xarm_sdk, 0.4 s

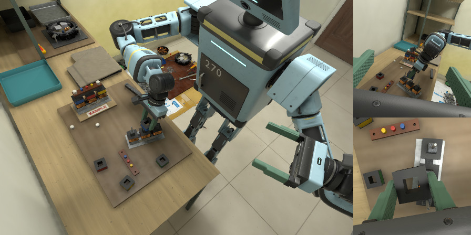R 416 -74 995, 32 1 -95, 0 -100 -1, 46. L 343 313 1305, 33 -94 -7, -94 -33 -1, 110. Base. Camera 683 326 1709, -44 -40 -81, -76 64 10
right.set_servo_cartesian([415.9, -74.2, 994.7, -179.6, -18.5, -0.3])
right.set_gripper_position(353)
left.set_servo_cartesian([342.7, 312.6, 1305.5, -170.4, -86.0, -80.2])
left.set_gripper_position(850)
base.move(0.0, 0.0, 0.0)

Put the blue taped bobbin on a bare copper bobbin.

right.set_servo_cartesian([461.3, -118.3, 988.7, -179.7, -18.7, -15.8])
right.set_gripper_position(270)
base.move(-0.2, -0.2, 0.0)
